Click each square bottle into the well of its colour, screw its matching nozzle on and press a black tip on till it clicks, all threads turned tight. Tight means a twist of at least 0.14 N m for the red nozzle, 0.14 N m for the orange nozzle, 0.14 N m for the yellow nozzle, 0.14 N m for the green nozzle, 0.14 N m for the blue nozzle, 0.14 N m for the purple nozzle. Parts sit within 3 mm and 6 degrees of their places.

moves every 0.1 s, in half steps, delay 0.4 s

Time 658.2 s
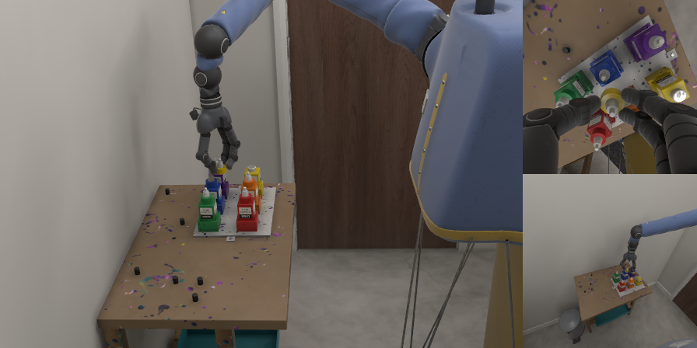C527 R458696649504600495554502584024t500477675i515524677m485523677e520569732

R540518538502452499500e530544541
R524522522502472499500e513530521
R511520507502488499500
R504512499
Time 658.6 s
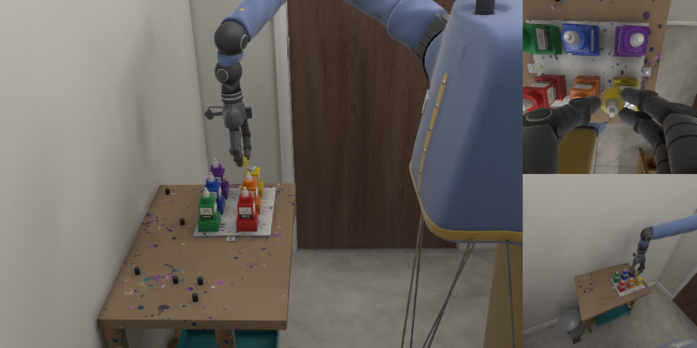C527 R472698663505600499498502600024t500477675i515524677m485523677e532571743

R501504497
R504500499500500500500
hold
hold
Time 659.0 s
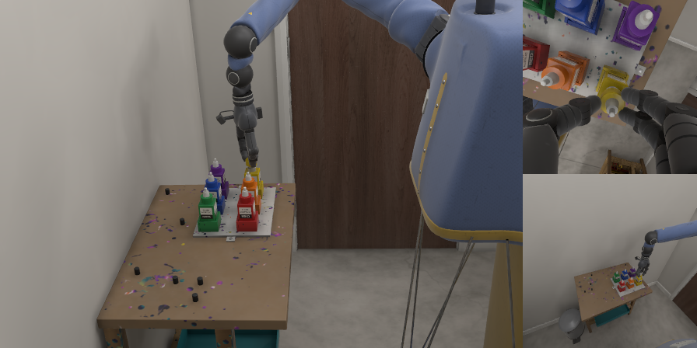C527 R477703668505600500480501598024t500477675i515524677m485523677e533574745

hold
hold
R501496496
R501496496
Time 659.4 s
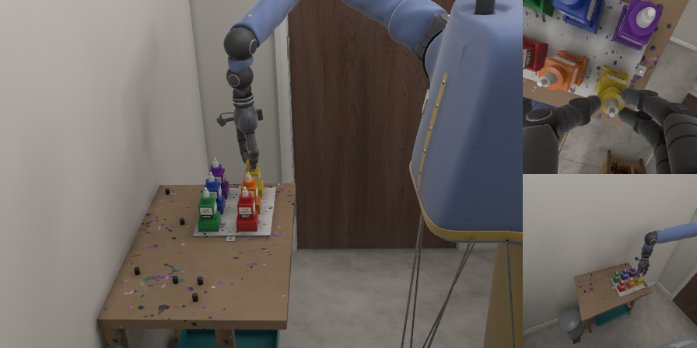C527 R477704668506600500480501598024t500477675i515524677m485523677e533575745

hold
hold
hold
R504500499
R504504499
